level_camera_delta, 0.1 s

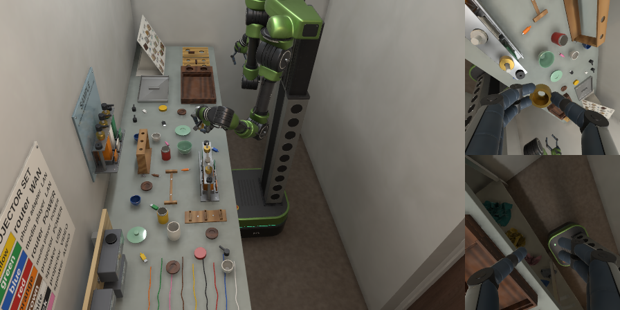R 125 1139 2084, 0 100 0, 95 0 -32, 48, tips 0 -33 145, 12 32 146, -12 32 147. L -83 1007 1238, -22 86 47, -79 -43 43, 23, tips 0 20 144, 12 -19 146, -12 -22 146. Base. Camera 1288, 5 69 72, 100 -7 0

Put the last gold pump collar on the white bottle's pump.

R500500500500500500501t500499500i500500500m500500500 L489476564513532530485t500472486i500523490m500526489 B500500500
